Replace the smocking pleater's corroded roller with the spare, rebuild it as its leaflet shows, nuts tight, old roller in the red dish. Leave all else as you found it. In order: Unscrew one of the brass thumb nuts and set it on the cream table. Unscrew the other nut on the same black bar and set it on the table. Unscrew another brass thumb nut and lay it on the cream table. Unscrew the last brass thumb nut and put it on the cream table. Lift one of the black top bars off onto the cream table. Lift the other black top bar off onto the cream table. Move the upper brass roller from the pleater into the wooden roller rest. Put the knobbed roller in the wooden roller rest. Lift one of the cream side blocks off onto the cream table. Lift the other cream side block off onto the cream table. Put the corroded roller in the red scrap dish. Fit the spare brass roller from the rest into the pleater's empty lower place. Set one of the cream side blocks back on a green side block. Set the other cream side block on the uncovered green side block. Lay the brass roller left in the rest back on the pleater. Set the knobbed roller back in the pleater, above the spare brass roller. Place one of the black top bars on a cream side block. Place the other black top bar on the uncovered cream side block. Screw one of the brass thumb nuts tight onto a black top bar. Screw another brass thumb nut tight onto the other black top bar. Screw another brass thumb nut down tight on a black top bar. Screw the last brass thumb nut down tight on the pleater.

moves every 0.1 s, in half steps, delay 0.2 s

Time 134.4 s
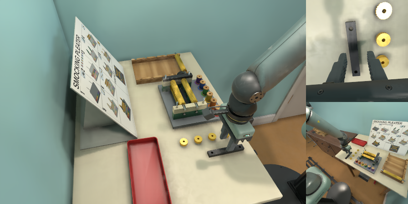C545 R554639348500600500478500598035e618517356

R455438589
R454450595
R451466601
R449480605
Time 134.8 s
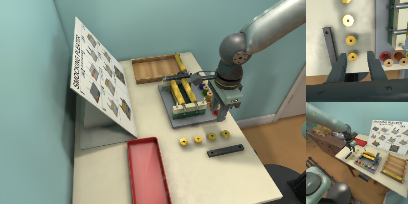C545 R545626365500600500478500598035e619516362

R447494606e459528548
R447500606e456534552
R448502608
R451500601
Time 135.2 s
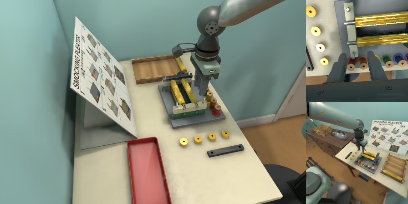C545 R533623391500600500478501598035e611522372

R453500593
R462500574
R475502552
R487500529
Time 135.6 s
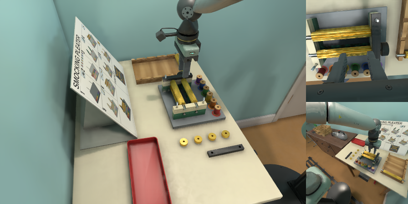C545 R523623411501600499478501598035e602532382

hold
R498500501
hold
hold
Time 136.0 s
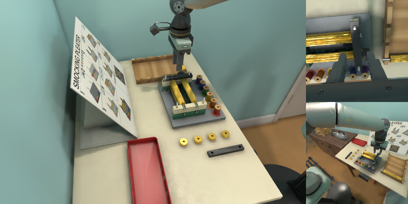C545 R521623415500600500478500598035e600534384

R500518500
R500538500
R500550500
R501548497
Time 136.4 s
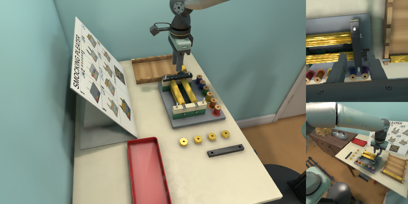C545 R521625415500600500478500598035e599535384

R499536498
R500524500500498500489
R501512502
hold
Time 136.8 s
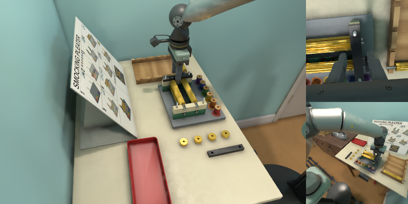C545 R521634415500600500478500598035e597537385

hold
R500500500500500500476
hold
hold
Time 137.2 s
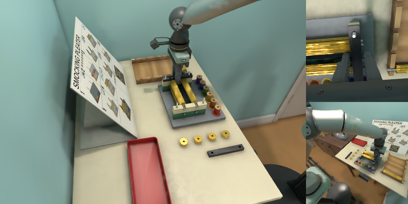C545 R521635415500600500478500597017e597538385

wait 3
R500488500
R500476500
R499464498
R499458494
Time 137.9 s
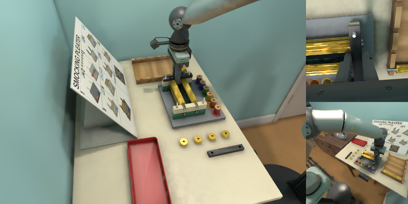C545 R521634415500600500478500597017e598537385

R500454469
R501458439
R502474406
R500492383
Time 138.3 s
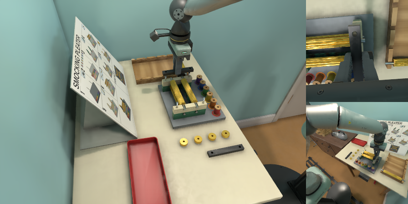C545 R521625410500600500478500597017e601532380

R501498373
R502500375
R502506375
R501514376
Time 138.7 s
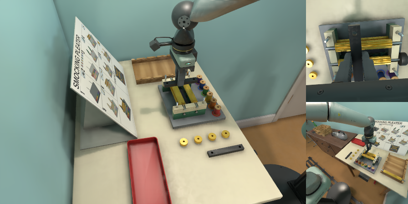C545 R521622385500600500478500597017e603527369

R502526378
R502540382
R502556390
R501566397
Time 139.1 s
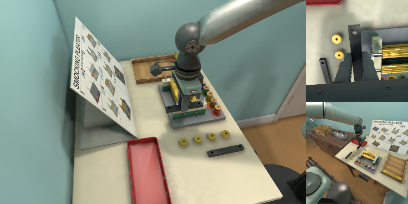C545 R522628354500600500478500597017e601527358

R501572416
R499574440
R500566469
R499554491
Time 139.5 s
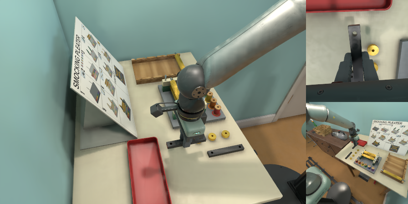C545 R522644336500600500478500597017e594533350

R500538500
R501524502
R501510502
R500502500
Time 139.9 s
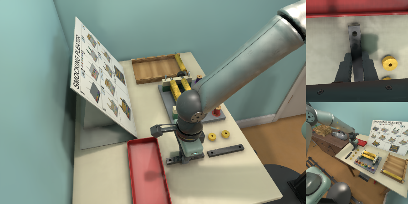C545 R522653335500600500478500597017e590537349

hold
hold
R500500500
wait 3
R500500500500500500518
hold
hold
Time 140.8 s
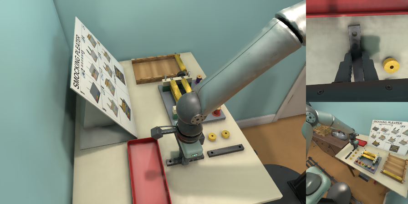C545 R522653335500600500478500597035e590537349

hold
R500492500
R500476500
R500454507500510500500
R500434528500538500500
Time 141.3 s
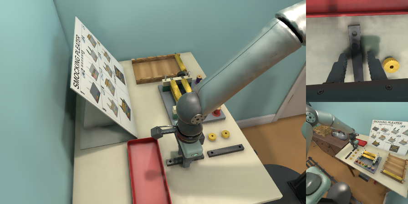C545 R522652335500600500478500597035e591536349

R498424552500562500500
R499422577500574500500
R499426596500580500500
R498434606500582500500
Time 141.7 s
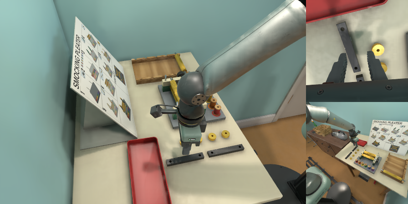C545 R522637343500600500511500599035e599529351

R498448610500584500500
R498466618500584500500
R499482619500580500500
R498494613501574497500
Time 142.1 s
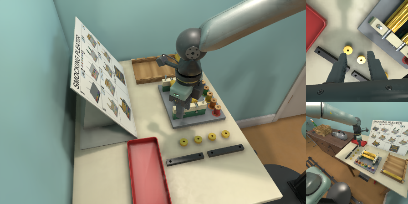C545 R522624366499600500568501573035e602526356

R499498596502562499500
R499502568500544500500
R501502541500526500500
R499500517500512500500
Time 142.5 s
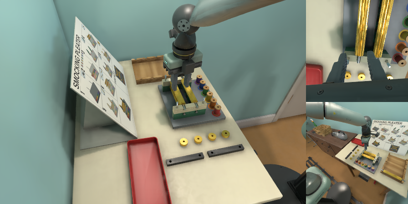C545 R521623391500600500596500527035e599529361

hold
hold
R500516500
R500534500
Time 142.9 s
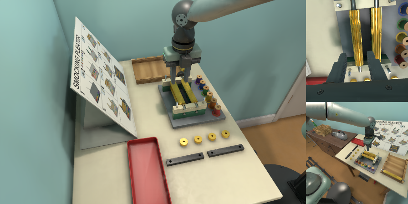C545 R521623393500600500598500521035e599529362

R500548500
R500554500
R501552502
R501544502
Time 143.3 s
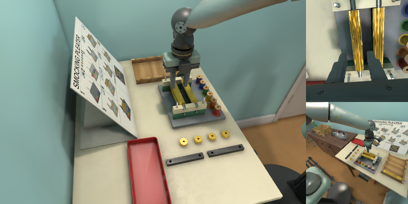C545 R521630393500600500598500522035e596532362

R500530500
R501522497501498502493
hold
R500502500500500500500
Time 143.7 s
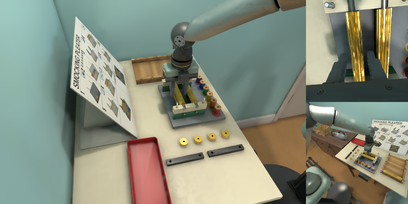C545 R521639393500600500598500522035e593535363

hold
hold
hold
R500500500500500500472
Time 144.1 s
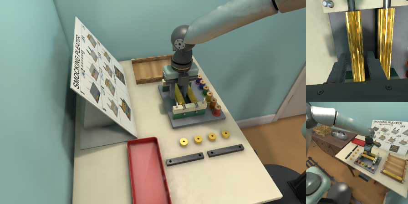C545 R521640393500600500598500522028e593535363

hold
hold
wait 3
R500478500
R502456499
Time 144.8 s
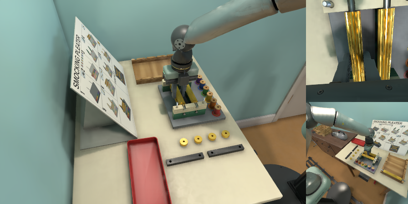C545 R521640393500600500598500522021e593535363

R500436500
R499430505
R493434527
R488446554
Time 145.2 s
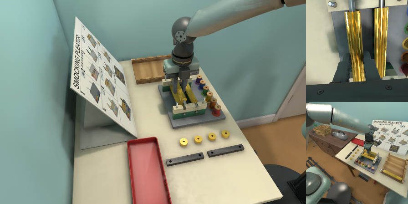C545 R521628393500600500597500522021e597531362

R480470584500502500500
R477490607
R475500618
R474498616
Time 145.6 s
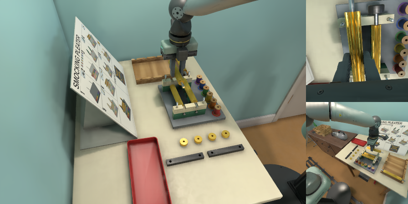C545 R517621410500600500598500521021e594535370

R474498616
R473500614501502502500
R474506604
R476514589
